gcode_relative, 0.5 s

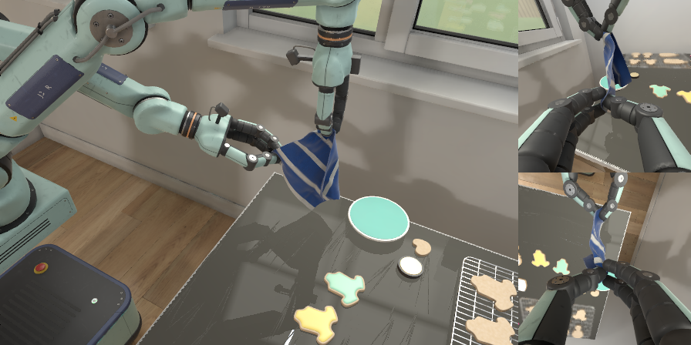R 474 -765 1014, 2 -5 -100, 99 15 1, 0, tips 0 -8 176, 15 6 178, -15 7 178. L 440 -657 914, 35 -87 -35, -93 -36 -5, 0, tips 0 7 175, 15 -6 177, -15 -7 177. Camera -182 -967 1475, 66 36 -66, 49 -87 0

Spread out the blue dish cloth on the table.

T1 G91 G1 X34.0 Y-16.5 Z-18.4 A-3.4 B0.1 C22.8 S0.0
T2 G91 G1 X55.5 Y16.7 Z41.4 A4.6 B-6.9 C-8.3 S0.0
